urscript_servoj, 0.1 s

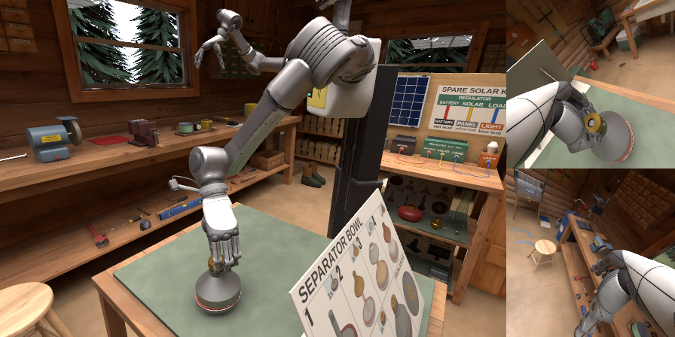R joints 62 74 -20 109 -105 99 -139, 565 -301 569, 1 0 -100, 100 0 1, 104, tips 9 -10 133, 25 112 135, 7 113 135, -11 113 131. L joints 68 71 -113 96 66 -73 159, 535 577 122, -1 0 -100, 31 -95 -1, 33, tips 14 -26 134, 25 -74 135, 6 -74 135, -12 -70 131. Torso joints 883. Base. Camera 521 1078 525, -12 -94 -33, -99 12 2
servoj([1.0874, 1.2844, -0.3457, 1.9001, -1.8386, 1.7341, -2.4264]) # right
rq_move(0) # right
set_thumb([0.009, -0.010, 0.133]) # right
set_index([0.025, 0.112, 0.135]) # right
set_middle([0.007, 0.113, 0.135]) # right
set_ring([-0.011, 0.113, 0.131]) # right
servoj([1.1881, 1.2362, -1.9710, 1.6694, 1.1581, -1.2827, 2.7828]) # left
rq_move(175) # left
set_thumb([0.014, -0.026, 0.134]) # left
set_index([0.025, -0.074, 0.135]) # left
set_middle([0.006, -0.074, 0.135]) # left
set_ring([-0.012, -0.070, 0.131]) # left
set_torso([0.883])
set_base([0.000, 0.000, 0.0000])

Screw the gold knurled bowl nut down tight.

servoj([1.0902, 1.2822, -0.3478, 1.8981, -1.8404, 1.7354, -2.4269]) # right
servoj([1.1804, 1.3240, -2.0626, 1.7831, 0.8068, -1.1030, 2.6149]) # left
rq_move(211) # left
set_thumb([0.015, -0.044, 0.130]) # left
set_index([0.024, -0.063, 0.133]) # left
set_middle([0.006, -0.069, 0.134]) # left
set_base([0.000, 0.000, -0.0004])
